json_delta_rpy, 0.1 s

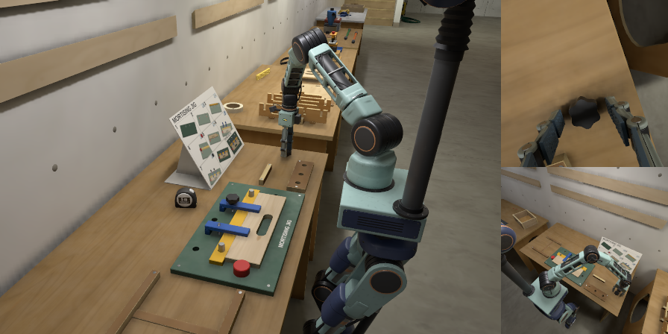R 364 -461 873, -1 0 -100, -12 -99 0, 64. Base. Camera 92 1099 1615, 24 -85 -47, -96 -28 2

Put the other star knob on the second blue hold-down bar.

{"arm": {"position": {"x": 0.2, "y": 0.2, "z": 0.5}, "grip": 0.17}}
